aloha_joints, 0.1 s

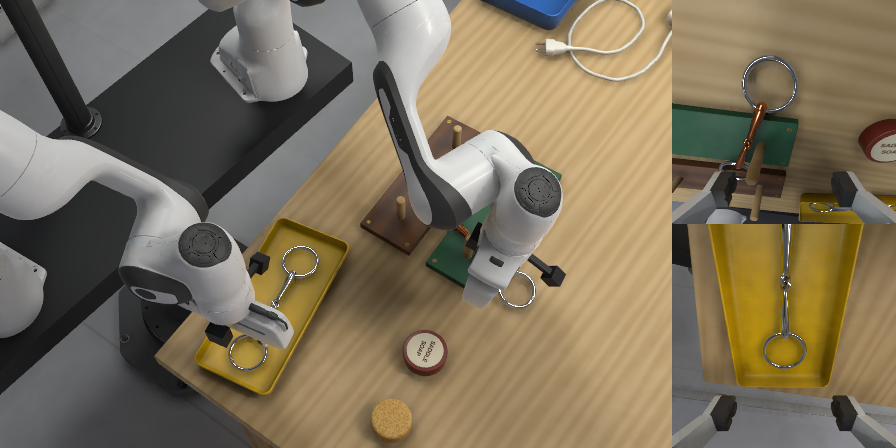R joints 6 9 21 139 -6 33 -75, 495 -129 109, 0 0 -100, 95 30 0, 80. L joints 3 41 9 84 -4 66 -153, 729 236 107, -19 0 -98, 24 -97 -4, 80. Camera 1076 -377 1418, -39 33 -86, 73 68 -7
[0.052, 0.720, 0.159, 1.466, -0.074, 1.147, -2.677, 1.00, 0.110, 0.156, 0.370, 2.423, -0.107, 0.575, -1.309, 1.00]

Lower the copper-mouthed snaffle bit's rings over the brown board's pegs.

[0.026, 0.850, 0.162, 1.271, -0.127, 1.209, -2.844, 1.00, 0.110, 0.156, 0.370, 2.422, -0.105, 0.576, -1.311, 1.00]
